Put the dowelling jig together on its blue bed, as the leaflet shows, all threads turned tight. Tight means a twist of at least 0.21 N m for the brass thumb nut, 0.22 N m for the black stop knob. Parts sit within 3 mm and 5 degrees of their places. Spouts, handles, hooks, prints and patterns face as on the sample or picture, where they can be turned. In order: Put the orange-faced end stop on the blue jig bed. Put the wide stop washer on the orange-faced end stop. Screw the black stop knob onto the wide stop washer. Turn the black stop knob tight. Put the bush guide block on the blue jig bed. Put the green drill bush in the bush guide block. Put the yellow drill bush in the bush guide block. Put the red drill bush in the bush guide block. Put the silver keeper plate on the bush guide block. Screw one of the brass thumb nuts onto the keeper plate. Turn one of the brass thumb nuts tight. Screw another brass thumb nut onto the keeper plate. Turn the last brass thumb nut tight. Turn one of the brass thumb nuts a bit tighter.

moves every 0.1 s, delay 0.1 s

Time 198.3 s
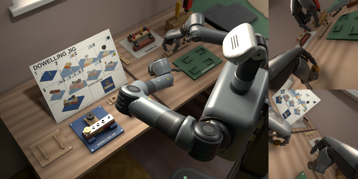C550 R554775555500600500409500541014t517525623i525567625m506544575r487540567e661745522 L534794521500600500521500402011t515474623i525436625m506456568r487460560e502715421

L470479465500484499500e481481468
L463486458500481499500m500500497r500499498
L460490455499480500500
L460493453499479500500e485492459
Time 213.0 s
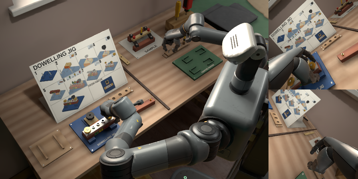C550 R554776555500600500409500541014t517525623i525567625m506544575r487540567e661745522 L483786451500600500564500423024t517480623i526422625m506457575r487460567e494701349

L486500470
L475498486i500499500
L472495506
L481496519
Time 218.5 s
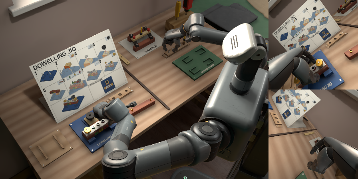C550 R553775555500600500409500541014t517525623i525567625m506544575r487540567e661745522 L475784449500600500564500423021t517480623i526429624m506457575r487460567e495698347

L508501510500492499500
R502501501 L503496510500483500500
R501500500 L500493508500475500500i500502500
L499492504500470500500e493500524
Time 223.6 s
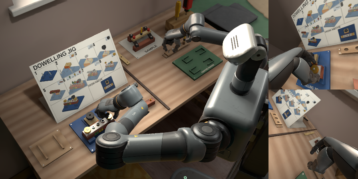C550 R554775555500600500409500541014t517525623i525567625m506544575r487540567e661745522 L477786455500600500597500477035t517480624i526429625m506428625r487460567e489704365

Lt500496500i499506500m500505500
Lt500495500i499507500m500505500
Lt500495500i499507500m500505500
Lt500495500i500501499m500505500
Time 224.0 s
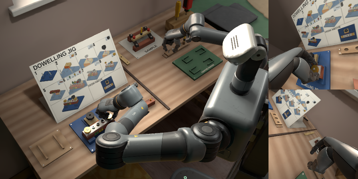C550 R554775555500600500409500541014t517525623i525567625m506544575r487540567e661745522 L477786455500600500597500477024t517476624i525436626m506434625r487460567e489704365

Lt500493498i499506498m500503499
Lt502478493i499514495m500509495r500500497
Lt503471490i499517495m500513494
Lt503473490i499516494r500500497
Lt503473490i499517494r500500497
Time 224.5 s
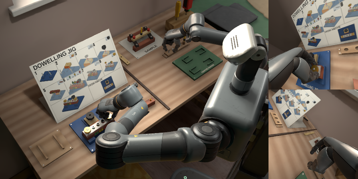C550 R554775555500600500409500541014t517525623i525567625m506544575r487540567e661745522 L477786455500600500597500477020t517473623i525437625m506436624r487460564e489704365

Lr500500497
L500500499500505499500r500500497
L500500499500514499500
L500500500500520500500r500500497
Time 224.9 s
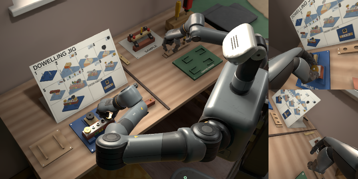C550 R554775555500600500409500541014t517525623i525567625m506544575r487540567e661745522 L477786455500600500596500471020t517473623i525437625m506436624r487460561e489704364

L500500500500522500500t502469488i498518493m500514493e505494486
L500500500500523500500t502466486i498520492m500516493r500499498
L500500500500523500500t502463484i498522491m500517492
L500499500500523500500r500499499
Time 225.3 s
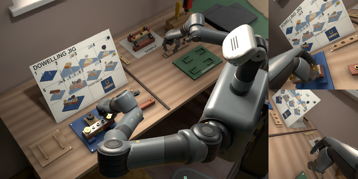C550 R554775555500600500409500541014t517525623i525567625m506544575r487540567e661746522 L478786455500600500581500442019t519472623i525438625m506437624r487459558e491702358

L499499499500523500500r500499499
L499500499500523500500r500499499
L499500500500523500500e503489496
L499500500500523500500
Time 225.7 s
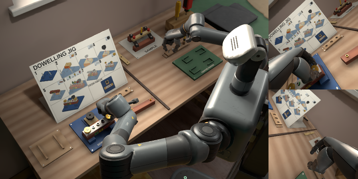C550 R554775555500600500409500541014t517525623i525567625m506544575r487540567e661746522 L478786455500600500557500418018t520472623i525438625m506437624r487458557e493700353

L499500500500523500500
L499500500500523500500t499463483r500499500
L500500500500524500500
L500500500500519500500
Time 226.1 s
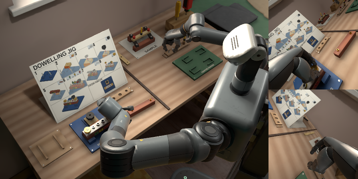C550 R554775555500600500409500541014t517525623i525567625m506544575r487540567e661745522 L478786455500600500526500404018t521472623i525438625m506438624r486457557e494694354

L499500500499511500500e502477519
L499500500499507500500t497464484
L499500500500505500500
L499500500500504500500
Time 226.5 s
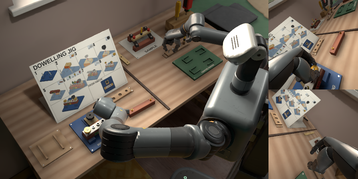C550 R554775555500600500409500541014t517525623i525567625m506544575r487540567e661745522 L478786455500600500511500401018t521472623i525438625m506438624r486457557e495685360

L499500500499505500500
L499501500499505500500t496464483e503486516
L499500500500504501500e503489512
L498500500500504501500e502494508
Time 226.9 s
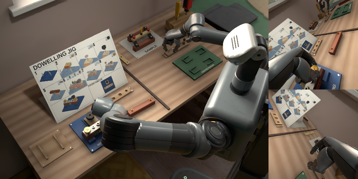C550 R554775555500600500409500541014t517525623i525567625m506544575r487540567e661745522 L478786455501600500505500400018t521472623i525438625m506438624r486457557e496680365

L498501500500505501500
L499500500500499500500t494464484e500500499
Le500499500
hold
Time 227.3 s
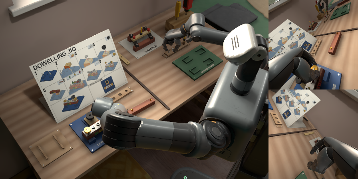C550 R554775555500600500409500541014t517525623i525567625m506544575r487540567e661745522 L478786455501600500505500400018t520472623i525438625m506437624r486457557e496679367

hold
hold
Lt495472490i499517494m500512495e500500500
Lt498490497i500506498m500504498e499503498
L499500500t500501500i500499500m500499500
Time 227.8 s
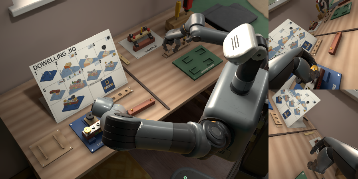C550 R554775555500600500409500541014t517525623i525567625m506544575r487540567e661745522 L478786455501600501505500400019t520472623i525437625m506437624r486457557e496679366

Li500499500m500499500
L499500500500501500500t499502500i500499500m500498500
L500499500t499502500i500499500m500498500
L500494500t498504500i501494500m500494500r500501501
